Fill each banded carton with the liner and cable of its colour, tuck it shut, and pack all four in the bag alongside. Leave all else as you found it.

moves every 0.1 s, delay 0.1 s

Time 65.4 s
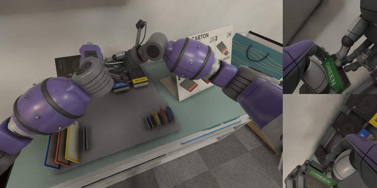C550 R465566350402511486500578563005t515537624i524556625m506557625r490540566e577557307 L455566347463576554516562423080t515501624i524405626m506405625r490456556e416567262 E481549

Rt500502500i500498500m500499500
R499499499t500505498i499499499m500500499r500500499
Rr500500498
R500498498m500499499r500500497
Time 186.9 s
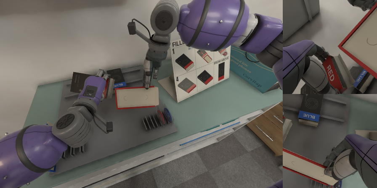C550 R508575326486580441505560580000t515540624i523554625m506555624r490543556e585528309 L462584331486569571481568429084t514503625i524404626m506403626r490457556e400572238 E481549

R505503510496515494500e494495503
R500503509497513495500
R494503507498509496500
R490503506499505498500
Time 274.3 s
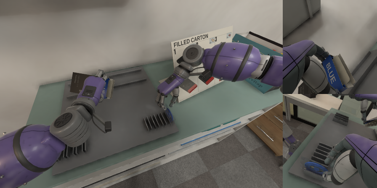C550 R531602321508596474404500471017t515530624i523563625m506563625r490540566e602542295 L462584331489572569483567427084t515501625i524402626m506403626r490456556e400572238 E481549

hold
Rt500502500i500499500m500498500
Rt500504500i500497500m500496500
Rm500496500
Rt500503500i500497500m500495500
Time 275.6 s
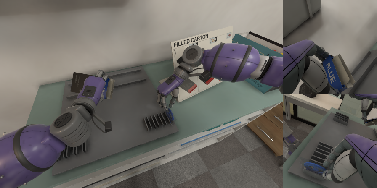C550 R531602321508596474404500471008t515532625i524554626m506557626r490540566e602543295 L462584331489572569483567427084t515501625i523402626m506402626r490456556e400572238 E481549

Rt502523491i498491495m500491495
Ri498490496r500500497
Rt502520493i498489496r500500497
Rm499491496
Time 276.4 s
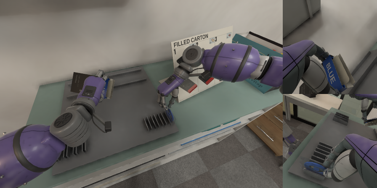C550 R531602321508596474404500471004t515536624i524554625m507555625r490540559e602543295 L462584331489572569483567427084t515501625i523402626m506403626r490456556e400572238 E481549

R500491500
R500483500r500501499 Lt501482501m500509500
R500473500t502517494m499492496
R499467500500501499500r500501499e503486500
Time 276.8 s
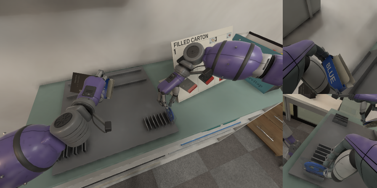C550 R531599321508596474404500471004t515536624i524554625m507555625r490542557e603542295 L462584331489572569483567427082t515500625i523403626m506403626r490456556e400572238 E481549

R498466501499504498500i497491496r500501499
R497470501498507497500
R495479501497510495500
R492487502496513494500
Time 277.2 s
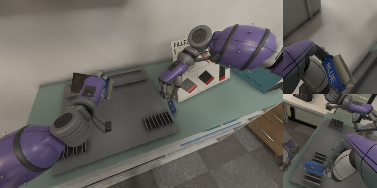C550 R530585321509596472403502476004t515536624i523555625m507555625r490543556e604537295 L462585331489572569483567427082t515500625i523403626m506403626r490456556e400572238 E481549

R491494503496515493500
R491497503496516493500
R491499502496516493500
R491499502496517493500
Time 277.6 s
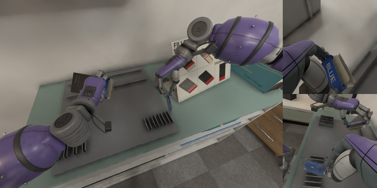C550 R527581322511593465401511497004t515536624i523555625m507555625r490543556e602535296 L462585331489572569483567427082t515500625i523403626m506403626r490456556e400572238 E481549

R491499503496517493500
R491499503496517492500
R492499502496517492500e495494505
R492499502496517493500
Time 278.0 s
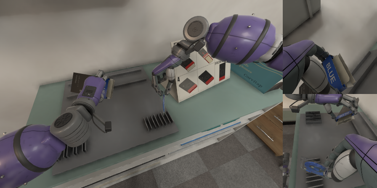C550 R523581322512589456405523520004t515536624i523555625m507555625r490543556e601535298 L462585331489572569483567427082t515500625i523403626m506403626r490456556e400572238 E481549

R491498503496517493500
R491499503496516493500
R491499502496517492500
R492499502496517492500
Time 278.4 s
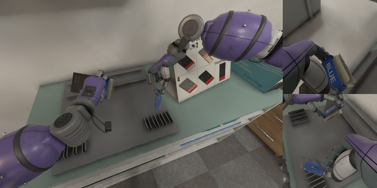C550 R519580323509585448416534541004t515536624i523555625m507555625r490543556e598533300 L462584331489572569483567427082t515500625i523403626m506403626r490456556e400572238 E481549

R492498502496516493500
R492499503496517493500
R492499503496517492500t501517494
R492499502496517492500 Lt499482501
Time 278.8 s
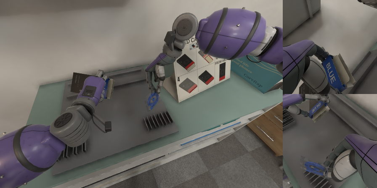C550 R515579324505580441432546558004t515536624i523555625m507555625r490543556e596532303 L462584331489572569483567427082t515500625i523403626m506403626r490456556e400572238 E481549

R492499502496517493500e490493507
R492499502496517493500
R492498502496516492500
R492499502495516492500
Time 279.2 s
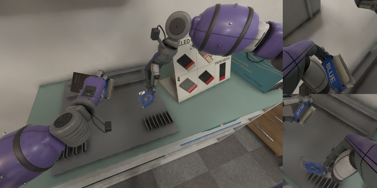C550 R512579325497576436454557569004t515536624i523555625m507555625r490543556e592529305 L462584331489572569483567427082t514500625i523403626m506403626r490456556e400572238 E481549

R492499502495517493500
R492498502496517493500
R492498502496517492500 Lt501483501
R492499502496516492500
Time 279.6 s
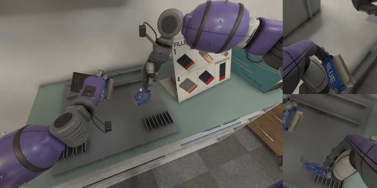C550 R508578325489572432479565573004t515536624i523555625m507555625r490543556e587528308 L462584331489572569483567427082t514500625i523403626m506403626r490456556e400572238 E481549

R492499502496516492500
R492499502496517492500
R492499502496516493500e489494505
R491499502496515493500e488494505
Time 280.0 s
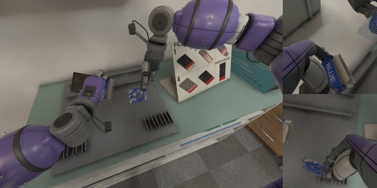C550 R504577326481570431505571570004t515536624i523555625m507555625r490543556e582527311 L462584331489572569483567427082t515500625i523403626m506403626r490456556e400572238 E481549

R487499502497513494500e484494506
R483498503498509496500e481497507
R482499504499506497500e480500507
R483500504e481499506
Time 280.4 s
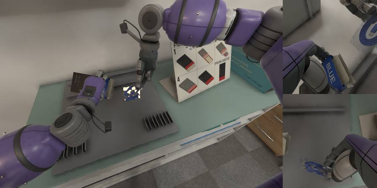C550 R498577327473568432524573564004t515536624i523555625m507555625r490543555e575525313 L462585331489572569483567427082t515500625i523403626m506403626r490456556e400572238 E481549

R486500504500501500500
R490500502
Lt502482501
R499500501
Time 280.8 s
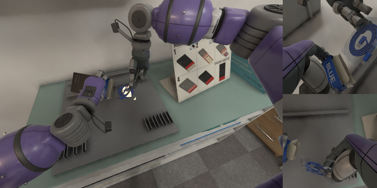C550 R492577329473568432526573563004t515536624i523555625m507555625r490543556e569525315 L462585331489572569483567427082t515500625i523403626m506403626r490456556e400572238 E481549

hold
R500500500
hold
R497499501499501500500
R493500502499502499500
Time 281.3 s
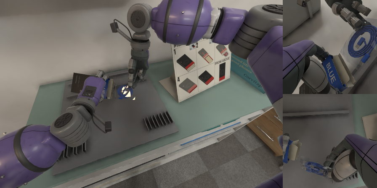C550 R492577329472568432526573563004t515536624i523555625m507555625r490543555e569525315 L462585331489572569483567427082t516500625i523403626m506403626r490456556e400572238 E481549

R491501504499502499500 Lt500483501
R492503505500502500500
R493503505
R493503504
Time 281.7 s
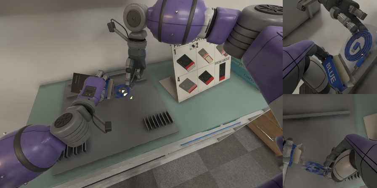C550 R489578330471568432529573562004t515536624i523555625m507555625r490543555e565525316 L462585331489572569483567427082t516500625i523403626m506403626r490456556e400572238 E481549

R492502504500499501500
R493501504
R495499504500499501500 Lt499483500
R498498505500500502500
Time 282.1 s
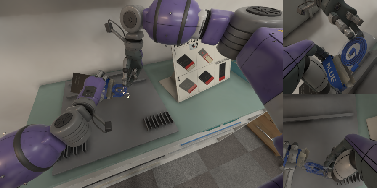C550 R486578332471568432527574562004t515536624i523554625m507555625r490543556e562526317 L462585331489572569483567427082t516500625i523403626m506403626r490456556e400572238 E481549

R500499503501501504500
R501500501501503505500
R501502498501505506500
R500504496502506507500t501517494i499492497
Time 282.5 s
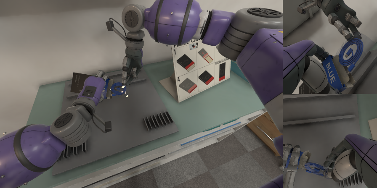C550 R485578333467567433525575562004t515536624i523555625m507555625r490543556e564527317 L462585331489572569483567427082t515500625i523403626m506403626r490456556e400572238 E481549

R499505497502506507500
R497505498501504507500
R494503500501502505500
R491502501501500503500
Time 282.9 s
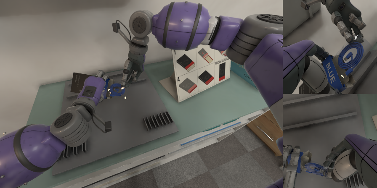C550 R484580332455564438521576562004t515536624i523555625m507555625r490543555e570530315 L462585331489572569483567427082t515500625i523403626m506403626r490456556e400572238 E481549

R486501502501499502500
R484501503500499501500
R486501503
R490501502500499500500
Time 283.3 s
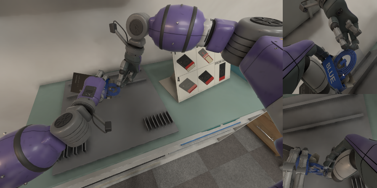C550 R479580333454563438519575563004t515536624i523555625m507555625r490543556e566530316 L462585331489572569483567427082t515500625i523403626m506403626r490456556e400572238 E481549

R495501501
hold
R500500500
hold
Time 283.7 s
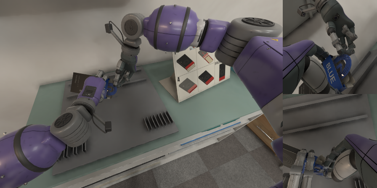C550 R476581334454563437518575563004t515536624i523555625m507555625r490543556e563531317 L462585331489572569483567427082t515500625i523403626m506403626r490456556e400572238 E481549

Rt501513496i499494498m499494498
Rt500504499i500498499m500498499
Rt500499500i500501500m500501500
Rt500499500i500501500
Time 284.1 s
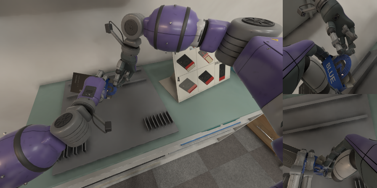C550 R476581334454563438518575563005t515535624i524555625m507556625r490543555e563531317 L462585331489572569483567427082t515500625i523403626m506403626r490456556e400572238 E481549

Rt500499500i500502500m500502500
Rt500498500i500502500m500502500
Rt500495500i500507500m500506500r500499502
Rt500494500i500509500m500507500r500499505
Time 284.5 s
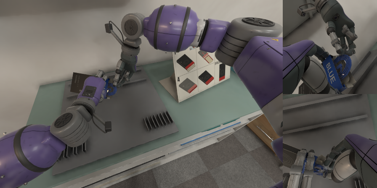C550 R476581334454563438518575563010t515533625i524558625m507558625r490543556e563531317 L462585331489572569483567427082t515500625i523403626m506403626r490456556e400572238 E481549

Rt500496500i500507500r500497506
Ri500503500r500498506
Rr500499505
R504500499
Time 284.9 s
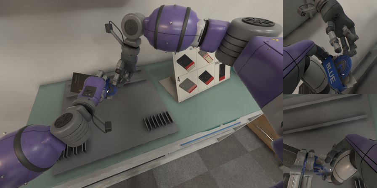C550 R476581334454563438518575563022t515528625i524565625m507565625r490540563e563531317 L462585331489572569483567427082t515500625i523403626m506403626r490456556e400572238 E481549

R510500497r500500502
R517500495e516496497
R521500494r500500501
R518500495
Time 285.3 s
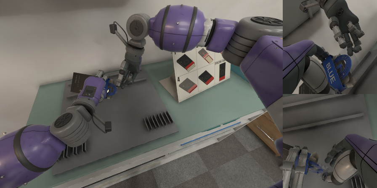C550 R483581332454563438518575563022t515528625i524565625m507565625r490540566e570529315 L462585331489572569483567427082t515500625i523403626m506403626r490456556e400572238 E481549

R513500498t500498500i500502500m500503500
R506498502500502503500t500497500i500503500 L499498502500498500500
R501497506500505506500 L499496504500497500500
R499496511501508509500 L498493506499495501500
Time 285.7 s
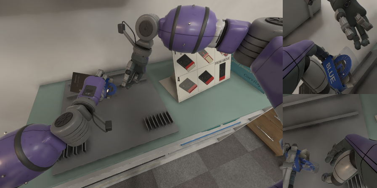C550 R486580332451562439518576563027t515526625i524568625m507567625r490540566e574530314 L461584332488572568484567427082t515500625i523403626m506403626r490456556e400572238 E481549

R498495514501511512500 L498491507499493501500
R498494515502513514500 L498488509499491500500
R498494515502513514500 L497486511499490500500t501483501m499509500
R497494516502512514500 L496485512498489500500e513497522
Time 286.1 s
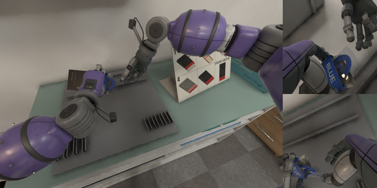C550 R484578338432553450514577562028t515525625i524568625m507568625r490540566e580532311 L460580335480573566492565425082t515500625i523403626m506403626r490456556e404572243 E481549

R497495516502512514500 L496486511498489501500e513496523
R497495516502513514500 L497485512499489501500e515496522
R497495515501513514500 L497485512499489500500
R496494515501513514500 L496484512499489500500
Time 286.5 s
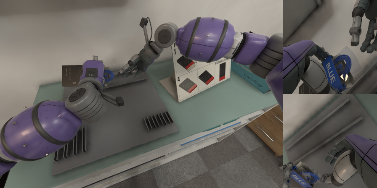C550 R482575346414538465510578562028t515525625i524568625m507568625r490540566e585536309 L458574340470574560504564423082t515500625i523403626m505403626r490456556e409571252 E481549

R496496514502512514500 L496486511498490501500
R496495515502512514500 L496487511499490501500
R495495513502512513500 L497489509499492500500
R490496508501509509500 L498492506499494500500
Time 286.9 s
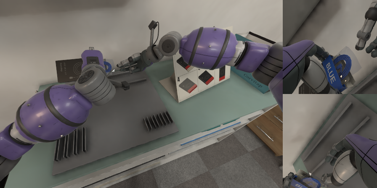C550 R480572353404521482505578562028t515525625i524568625m507568625r490540566e589539306 L456568344461575553515562423082t515500625i523403626m505403626r490456556e416569260 E481549

R484499502501505506500e492501505 L499494504
R479500499 L499497502500498501500
R477500497500501501500
R479500496
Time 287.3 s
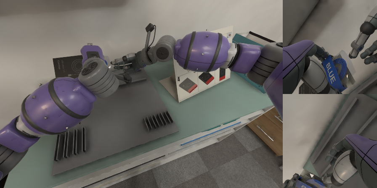C550 R473571354402513488503577563028t515525625i524568625m507568625r490540566e586540307 L455566346458575551518562423082t515500625i523403626m505403626r490456556e419568264 E481549

R481501495
R484500496
R487499496
R492499497
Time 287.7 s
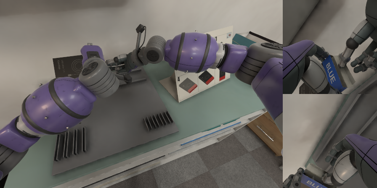C550 R465571352402513489503578563028t515525625i524568625m507568625r490540566e580542310 L455566346458575551518562423082t515500625i523403626m505403626r490456556e419568264 E481549

R495499498
R503500501
R509500502
R511500503 L501500500
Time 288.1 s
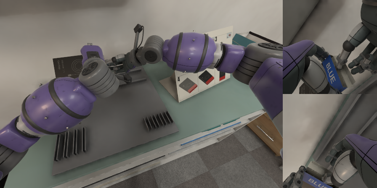C550 R465570352401513489503578563028t515525625i524568625m507568625r490540566e579542311 L455566346458575551518562423082t515500625i523403626m505403626r490456556e419568264 E481549

R509500502 Lt499482501m500509500
R505501501
hold
hold
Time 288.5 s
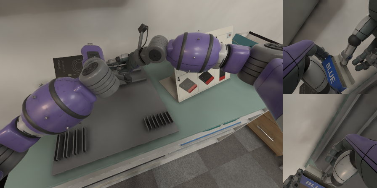C550 R468570352401513489503578563028t515525625i524568625m507568625r490540566e581542310 L456566346458575551518562423082t514500625i523403626m506403626r490456556e419568264 E481549

hold
R497497498500502497500 Lt501474500i500512502m500513500
R495494495501504495500e494491504 Lt501472499i500513502m500514499
R491492492502505494500 Lt501471499i500514502m500515499
R487492491502505494500
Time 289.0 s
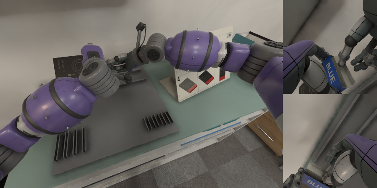C550 R467570352402517492508577563028t515525625i524568625m507568625r490540566e580540310 L456566346458575551518562424081t515499625i523403626m506404626r490456556e419568264 E481549

R485493492501503496500
R486494494
R491495494
R498495496
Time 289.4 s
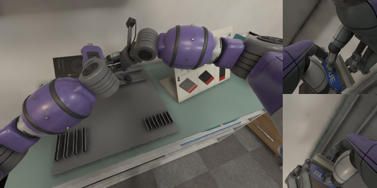C550 R461567349403523496515575564028t515525624i524568625m507568625r490540566e575539313 L456566346458575551518562423081t514499625i524403626m506404626r490456556e419568264 E481549

R504495497
R507496499
R507497499i500499500
R506498499 Lt503472499i499514501
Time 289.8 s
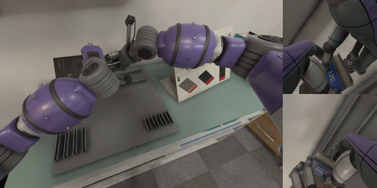C550 R462565347403523496515575564028t515525624i524569625m507568625r490540566e576538312 L456566346458575551518562424081t514499625i524403626m506404626r490456556e419568264 E481549

R505499500
R505500501t500504500i500497500m500497500
R506502503t500506500i500495500m500495500
R507504505i500495500m500495500
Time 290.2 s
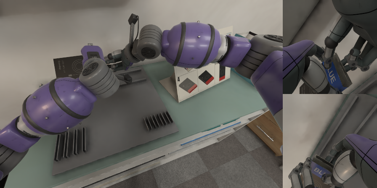C550 R464565347403523496515575564027t515526625i524568625m507567625r490540566e578538312 L456566346458575551518562423081t516499625i523404626m506404626r490456556e419568264 E481549

R508505506499499501500t501507498i499496499m499496499r500500499
R507506505499497503500t502515495i499492498m499493497r500500497e507499497
R505505504499495506500t500499500i500499500m499500500r500500501
R504503504499494507500t499495502i501502501m500502501r500500501
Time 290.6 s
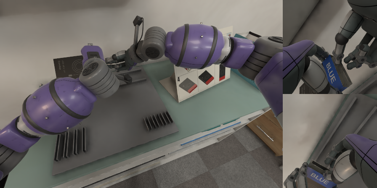C550 R467566349402521494512576564010t516536623i523560625m506560624r490540565e581538310 L456566346458575551518562423081t516499625i523404626m506404626r490456556e419568264 E481549

R502502502498495506500
R501501502499497505500 Lt500471498
R501501501500498503500
hold
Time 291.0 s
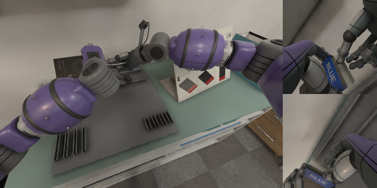C550 R468567350401511487501578563016t515531625i524562625m506562625r490540566e583540309 L456566346458575551518562423081t516499625i523404626m506404626r490456556e419568264 E481549

L500500500
hold
R499500500500500499500t500498500i500502500m500502500
R497500499500502497500t500494500i500506500m500506500
R495500499501504494500
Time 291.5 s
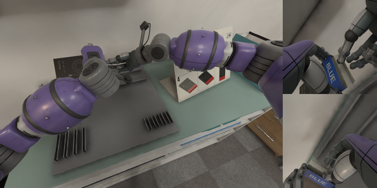C550 R468567350402511486500578563017t515531625i524563625m506563625r490540566e583540309 L456566346458575551518562424080t516499625i523404626m506404626r490456556e419568264 E481549

R491500498502505492500
R487499498502506492500
R485499497501504494500
R486498495
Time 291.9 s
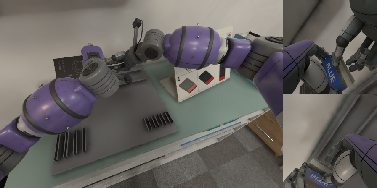C550 R464567350403522494513576564028t515525625i524568625m506568625r490540566e577538312 L456566346458575551518562423080t516499625i523404626m506404626r490456556e419568264 E481549

R490496495500501499500
R496495495
R501495496 Lt499471499
R505496498
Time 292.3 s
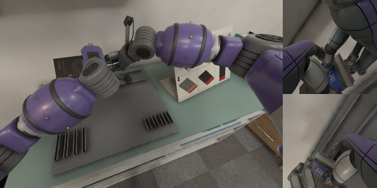C550 R461566348403524495516575564028t515525625i524568625m506568625r490540566e575538313 L456566346458575551518562423080t515499625i523404626m506404626r490456556e419568264 E481549

R506496499
R506496499e507495498
R505496498e505493499
R504497498e504497499
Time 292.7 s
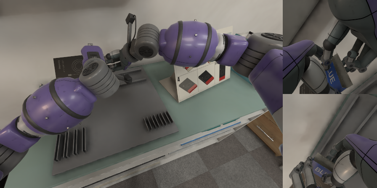C550 R463565347403524496516575564029t515525625i524568625m506568625r490540566e577537312 L456566346458575551518562424081t514500624i523404626m506404626r490456556e419568264 E481549

Re502500499 Lt502471499
hold
R502501501
R504502502t500505500i500497500m500498500
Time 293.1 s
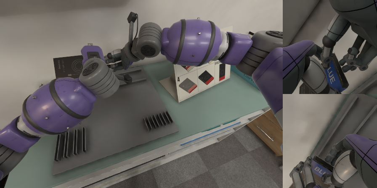C550 R464564347403524495515575564029t515525625i524568625m506568625r490540566e578536312 L456566346458575551518562424081t514500624i523404626m506404626r490456556e419568264 E481549

R506503504t500506500i500495500m500495500
R508504506i500495500
R508505506500498502500i499499500m501500500
R507505505499497504500t501505498i499498499m500499499r500500498
